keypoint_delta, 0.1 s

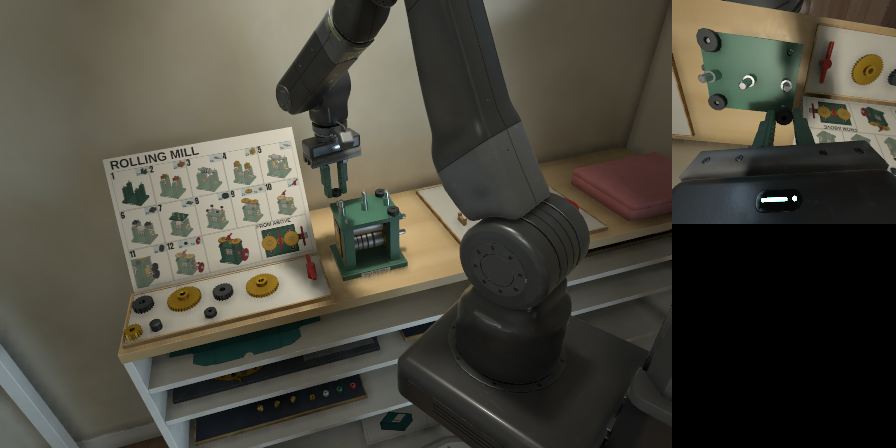R -41 456 820, -1 100 0, -90 -1 -44, 24. Camera 629, -5 55 83, 100 9 0

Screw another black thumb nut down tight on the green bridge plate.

R501502500480499492522500512
